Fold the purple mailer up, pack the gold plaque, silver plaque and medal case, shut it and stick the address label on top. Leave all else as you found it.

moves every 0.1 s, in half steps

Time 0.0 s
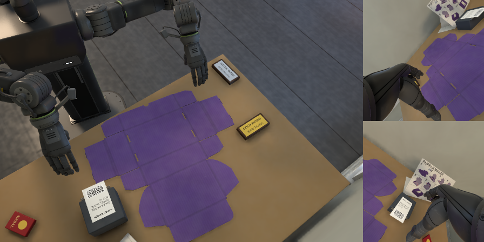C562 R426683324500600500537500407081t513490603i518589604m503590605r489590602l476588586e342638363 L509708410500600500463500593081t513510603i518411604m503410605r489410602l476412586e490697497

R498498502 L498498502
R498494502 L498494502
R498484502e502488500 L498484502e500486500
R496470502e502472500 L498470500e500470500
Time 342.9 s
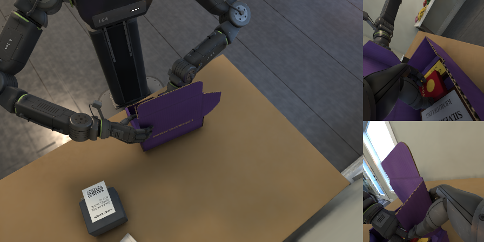C562 R468717364562549562574490433064t511496604i517574605m503571605r490571602l477570592e358685382 L485747388507596473581511558036t512485605i517437605m503437605r489436602l477434592e551695466

R518498499510510503500m501500500l500498500 Li501499501
R520498497508512502500t502507501i500497500m500501500
R520498497510512503500t502509502i500496500m500499500
R520498495508512504500t502509501i500496500r500499500 Lt504500500
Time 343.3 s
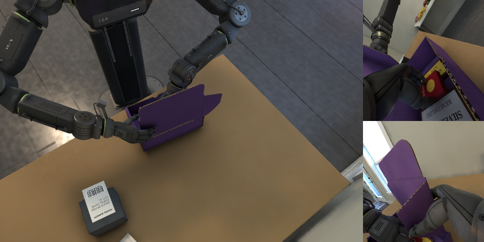C562 R472716364565546561570496429059t511499605i518572605m503569605r490567602l477568592e359684380 L485746388506596473581511558036t512485605i517437605m503437605r489436602l477434592e551695466

R516498495510514505500i500497500m500498500r500498500l500499500
R514498493508514504500t501505500m500498500
R513500491510516505500t501505500i500497500m500498500r500498500l500498500
R511500491508518504500m500498500r500498500l500498500
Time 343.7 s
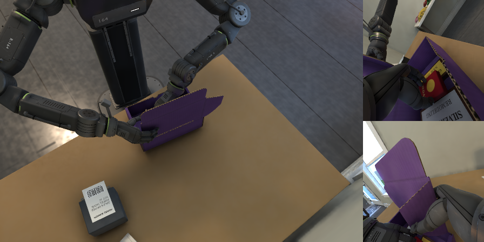C562 R475716363568545558564502423051t511504605i518568605m503566605r490565602l477567592e361680378 L485747388506596472581512558035t513485604i518437605m503437605r489436602l477434592e551695466

R509500489508518504500t502505500i500497500m500497500r500497500l500497500
R507498488508514504500t502505500i500497500r500497500l500497500
R504498492506508504500t502505500i500497500m500497500r500497500l500497500 Li501499500
R502500496t501505500i500497500m500497500r500497500l500497500
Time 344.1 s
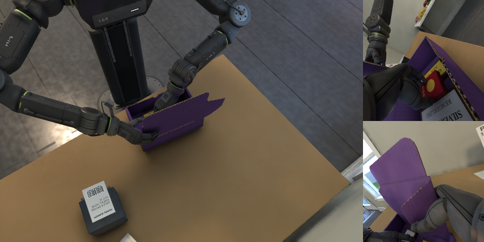C562 R476716361572544554557507418045t512507605i518565605m503563605r490562602l477563592e363673375 L485747388506596472581512558035t513484604i518436605m503437605r489436602l477434592e551695466

Rt501506500i500497500m500497500r500497500l500497500
Ri500497499m500497499r500497500l500497500
Rt501507499i500496499m500496499r500497500l500497500 L500500500500500500500t504500501
Rt501508499i500496499m500496499r500497500l500497500 Li501500501
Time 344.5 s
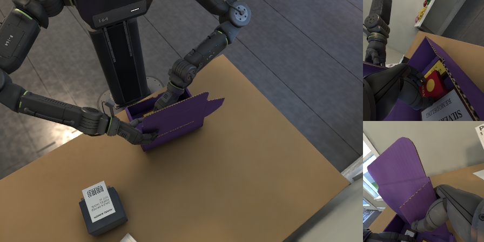C562 R476716361572544554556508418039t512509605i518562605m503560605r490558602l477559592e363672374 L485747388506596473581511558035t513484604i518436605m503437605r489436602l477434592e551695466

Rt501510499i500495500m500495500r500496500l500497500
Rt501511499i500494500m500494500r500495500l500496500 Li500501500
Rt500511498i500493499m500493499r500494499l500496500 Li499501499
Rt500510499i500493499m500493499r500496499l500495500 Lt502500500
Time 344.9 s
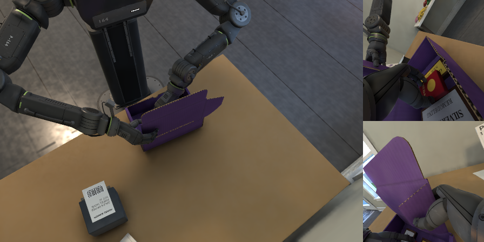C562 R476716361572544554556508418026t512517604i518556605m503555605r490554603l477555592e363672374 L485746387506596473581511558035t514484605i518437606m503437605r489436602l477434592e551695466

R500498502t500506499m500494499r500497499l500495500
Ri500496500m500494499r500497499 Lt501501500
Rt500506499i500495500m500494499r500499500l500496500
hold
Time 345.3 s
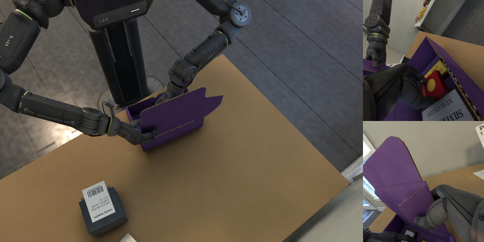C562 R476716361572544554556508418020t512519604i518553605m503552605r490551602l477550592e363672374 L485746387506596473581511558035t514484605i518437605m503437605r489436602l477434592e551695466

Rt500507499m500495499l500497500 L500506502t501501500
R498500502502502500500t500508499i499496499m500494499l500497500 L500510502500500500500
R498500498504506502500i499496499m500494498 L500512502t501501500
R500500494506508502500t500507499i500495499m501493498r500499500l500497500 Lt501501500
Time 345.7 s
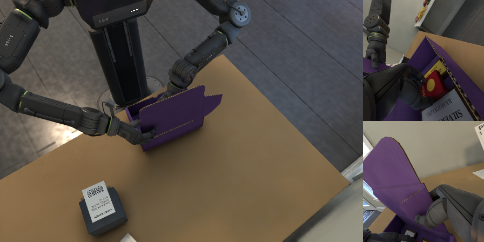C562 R476716361572544553556508417014t512522604i517549605m503549606r490551602l477547592e364671374 L485747387506596472581511558035t513484604i517437605m503437605r489436602l477434592e551695466

R503500488508508504500t501508498
R503500486508508504500 L500508500502500498500t500498500r500503500l500503500
R503500486508506506500t500505499i500499500 Lt500492499i500503500m500502499r500505500l500505500
R503500490508504504500t499501500i500499500m500496499l500498500 Lt500491499m500502500
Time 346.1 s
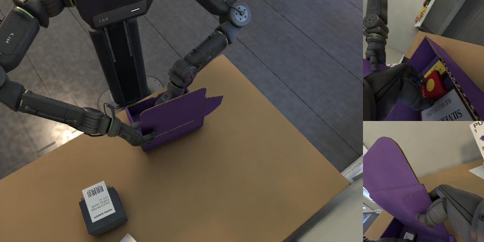C562 R477717359574543552551514415007t512526603i518546604m504545605r490550602l477544592e366666372 L485747387506596473581511558037t512486604i517436605m503437605r489439602l477437592e551695466

R500500492508502504500
R500500496504500502500t500503500i500499500l500498500 Ll500501500
Ri500499500l500498500
Rt500506499
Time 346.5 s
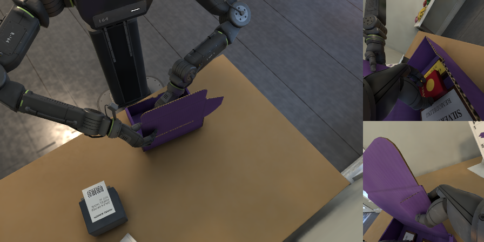C562 R477716358573543553551517415007t512524604i518545604m504543605r490550602l477542592e367665371 L485747388506596473581511558035t512485604i517436605m503438605r489441602l477439592e551695466

Rt500507498i500498500m500497499 Lt501495500
Rt500508498 Lt501496500i501502500m500499500
Rt500510497i499497499m500496498r500499500l501498499 Lt501498500i501501501
Rt500510497
Rt500512497i500497499m500495498 Lt501498500m500499500
Ri500497499r500499500 Lt501499500i501500500
Rt501513497i500496499m500494498
Lt500499500
Rr500499500 Lt500497500
Lt500496500i500501501m500501500
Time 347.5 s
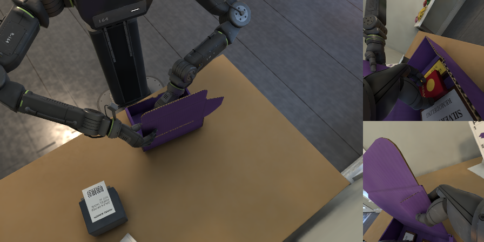C562 R477716357573543553551517415005t512525605i517542604m503543606r490548602l477542592e367666371 L485747387506596473581511558036t512486605i517437605m503437605r489441602l477439592e551695466

Lt501495499i500501500
hold
Lt501497500
hold
Lt501496500
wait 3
R496500502t500508498i500497499m500496498r500499500l500499500 L500512502t501497500
R494500502500498500500t500502500i500499500m500499500r500499500l500499500 L500514502m500499500
R492500503t500499500i500501500m500501500r500501500l500501500
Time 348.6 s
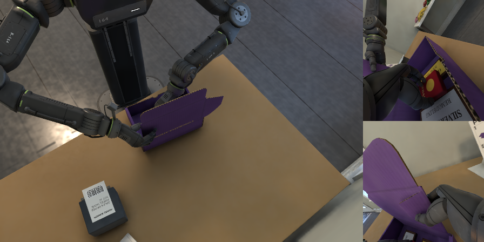C562 R477716358573543553551517416006t512524605i518543605m503543606r490547602l477542592e366666372 L485747388506596472581512558036t512486605i517436604m503437605r489441602l477439592e551695466

R490500503500498500500t500499500i500502500m500502500r500503500 L500514500
R488500503500496498500t500499500i500503500m500502500r500504500l499503500 Lt501496500
R486498503498496498500t500499499i500503500m500502499r500504500l500502500 Lm500501500
R484498505496496498500t500496499i500509500m500508500r500507500l500510500 Lt501495499i501502501
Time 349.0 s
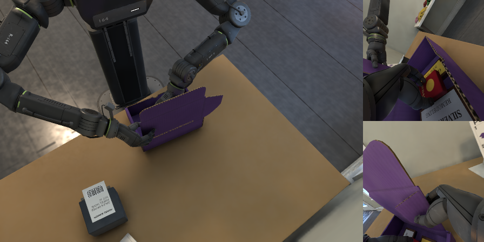C562 R475716358572543554553516417015t512520605i518547605m503547606r490552602l477546593e364670373 L485747388506596472581512558036t512486605i517436604m503437605r489441602l477439592e551695466

R484498505494496498500t501491499i500514501m500517499r500509500l501523498
R484498507t501486499i500518501m501521498r500513500l501521499
R484498505496496496500t502481498i500519500m501518498r500516500l500519499
R478498505496494496500t502481498i500515500m500513500l500510500
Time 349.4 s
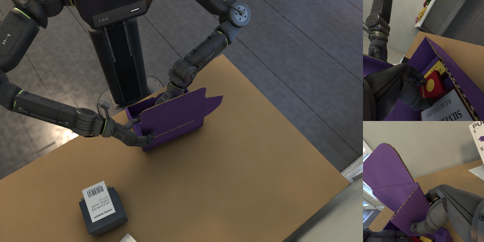C562 R472716359572543554555513417055t513502604i518568606m504570604r490568602l477572592e360672375 L485747387506596472581512558036t512486604i517437605m503438605r489441602l477439592e551695466

R472498502494490496500t501485498r500509500
R464498500494490496500t500499501 Lt501496500i501501500
R462500498496488496500t499506502l500501500
R460500498496488496500t499509502l500502500
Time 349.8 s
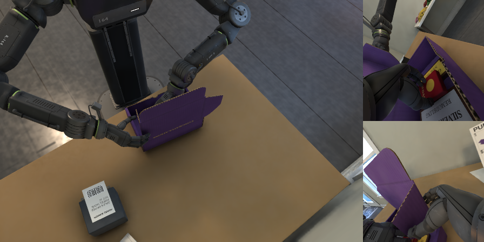C562 R467716359570544557560509420065t513496604i518574606m503575605r490574602l477575592e356677380 L485747387506596472581512558036t512486604i517437604m503438605r489441602l477439592e551695466

R458500495498488496500t500508501 Lt501495500
R458498495498488498500t500505500 Lt501493500i501502501
R458498493498490498500
R470498494498492498500
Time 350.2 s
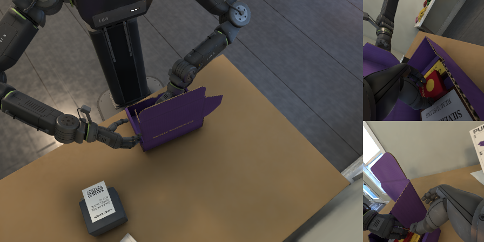C562 R459716358566544561566507425058t513504605i518574606m503575605r489575602l478575592e351680384 L485747387506596472581512558036t511485605i517436605m503438605r489441602l477439592e551695466

Lt501495499
Lt501496499i501501500
Lt501497500m500499500
Lt501498500i501500501
Lt501496500i501501501
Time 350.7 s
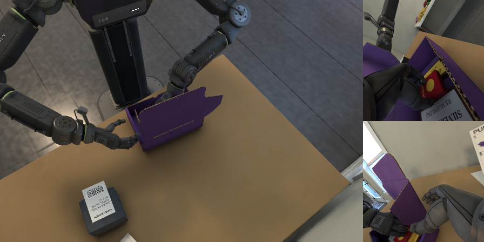C562 R458716358565543562567506426058t513504605i518574606m503575605r489575602l478575592e351680384 L485747387506596472581512558037t511486604i517437605m503437605r489441602l477439592e551695466

R498500504492500500500t500505500i500496500m500494500r500494500l499495500 L501492508500500498500i501500501r500499500l500499500
R492500507476498499500t500511500i500491500m500489500r500489500l499491500 L505450520498500498500t501500500i501497501m500497500r500495500l500495500
R487498513464498498500t500501500i500501500m500499500r500495500l499497499 L514414539494498500500t501504500i501495500m500494500r500490500l500491500
R483494521456496497500t500510499i500496499m500498499r500496500l500497498 L526392562490498505500t501507500i500495500m500494500r500490500l500490500
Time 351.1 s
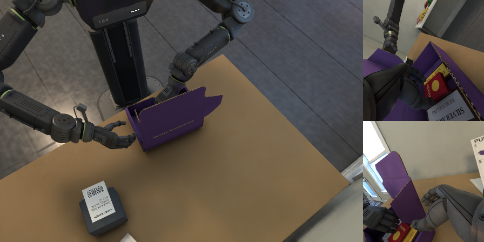C562 R456716359565551556567495426047t513510605i518570606m503569605r490567602l477568592e349680386 L486738391506595470580513558042t512487605i518433605m503433605r489434603l477432592e553693469

R483492523454496495500t500501500i500497500m500497500r500498500l500503499 L549408577489500509500
R485494521452496495500t500504500r500497500l500498500 L577434581493504514500t500503500
R485496519452496495500t500501500i500499500m500500501 L597458578497508516500i500499500
R485498519454496497500t501515497i500492499m500498499l500497500 L610468575499508518500
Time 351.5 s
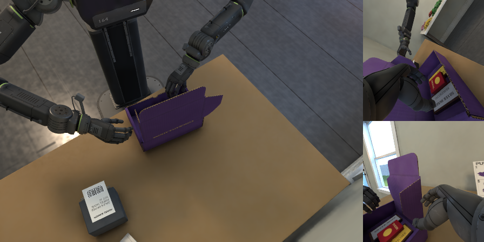C562 R453716362566563541568473432038t513515604i518566605m503566606r490564602l477566592e344679390 L499727404498594466581521555048t513491605i518431605m503430605r489430602l477428592e562680487

R483498519454496497500t500501500i500497500m500498500 L612462565501506520500
R483498519454494495500t500506499i500495499m500496499 L609446547501504522500
R483498519454494497500t499494501i500502500m500499500 L603426526501506522500
R483500519456492497500 L596410508499508524500
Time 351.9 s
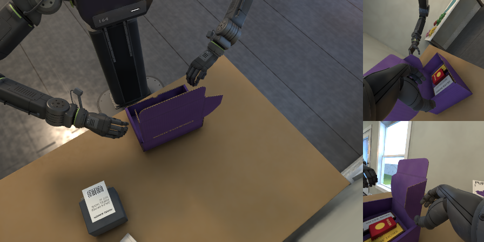C562 R451716364566570527569457442029t513520604i518561605m503563605r490564602l477565592e340679394 L515720412488594467580529553049t513491605i518430605m503430605r489430602l477428592e564666504

R487502521460488502500 L589400493498510528500
R491504523463480508500e494492504 L579398483496510532500
R495504524467472514500e500486492 L568402470492510536500
R495504524471470518500 L553408455490510539500
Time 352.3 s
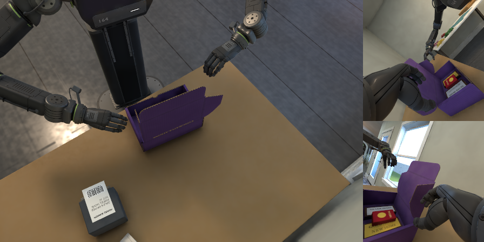C562 R449716367560578516577448464035t512516604i518563605m503563605r490564602l477565592e338678396 L529701409467588466575546547049t513491605i518430605m503430605r489430602l477428592e563662506

R494506526471468518500 L541418448489508541500
R494506526471468520500 L531428448493506542500
R494506526471468520500 L521446457502498540500
R494506526471468520500 L510468469514490537500
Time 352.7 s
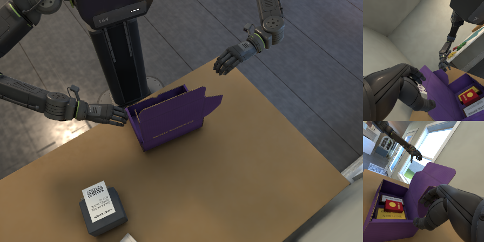C562 R448718371549586512587452486035t512516604i518563605m503563605r490564602l477565592e339676394 L534690401448578465565562544049t513491605i518430605m503430605r489430602l477428592e565666497

R494506528471470518500 L503486478524484534500
R494506528471470518500 L499496484528482532500e497522490
R494504528471468518500 L499498486530482530500e494530496
R494506526471468520500 L499500488530482530500e494530496
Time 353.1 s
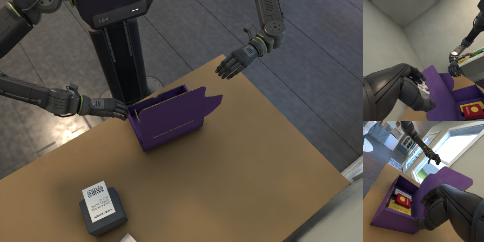C562 R446719376537593503592463513035t512516604i518563605m503563605r490564602l477565592e340675392 L534688397435571472545565561049t513491605i518430605m503430605r489430602l477428592e564670495

R500506528471470520500 L501500486532482530500e494528496
R510510531471476518500 L501500486532480530500e492532498
R536514540471488516500 L499500486532480530500e492532498
R571520549467502514500 L499500488530480530500e492530500
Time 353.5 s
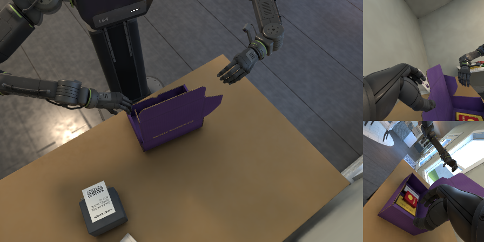C562 R449722381526596490593478530035t512516604i518563605m503563605r490564602l477565592e343677389 L534688395426563477526558577049t513491605i518430605m503430605r489430602l477428592e563675494

R601526548469510510500 L499500488530482530500e492528500
R618532539478512507500 L499502488530482530500e492526498
R622540530486508507500 L499502488530482530500e492526500
R623546524492504507500 L499502488530482530500e494518500
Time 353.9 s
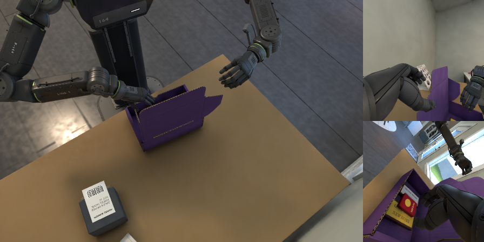C562 R469728387520595477595487527035t512516604i518563605m503563605r490564602l477565592e361691383 L534688393418553479507546589049t513491605i518430605m503430605r489430602l477428592e562679494

R611560517496502508500 L497500488530480530500
R590582506502500506500 L497500488532480530500
R560586500 L497500490532482530500
R530568496 L497500488530482530500
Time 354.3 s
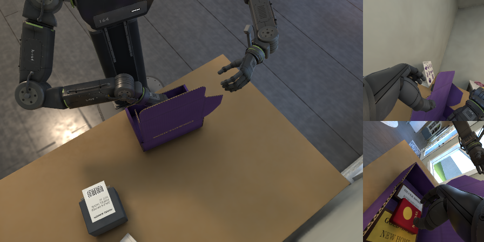C562 R484741388516596477596490527035t512516604i518563605m503563605r490564602l477565592e380701383 L534688390411541479490528596049t513491605i518430605m503430605r489430602l477428592e562679495

R510544499 L495500488530482530500
R500530500 L495500488530480530500
R498524500 L497500492526484526500
R498524498502500500500
